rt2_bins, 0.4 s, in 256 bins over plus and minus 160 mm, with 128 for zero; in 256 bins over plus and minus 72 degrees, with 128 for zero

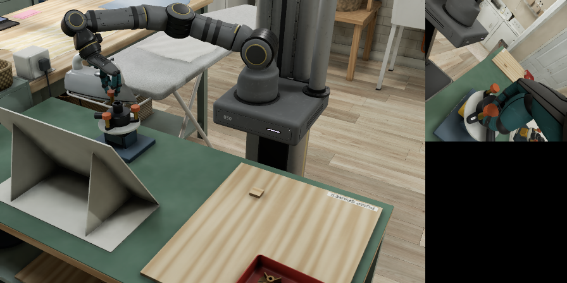R 387 -320 162, 0 0 -100, 6 100 0, 11, tips 12 22 104, 13 55 105, 5 38 53. Base. Camera 1377 570 811, -74 -41 -53, -49 87 1

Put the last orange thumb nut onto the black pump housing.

0 128 128 127 128 128 129 255 128 128 128 128 128 128 128 128 128 128 128 128
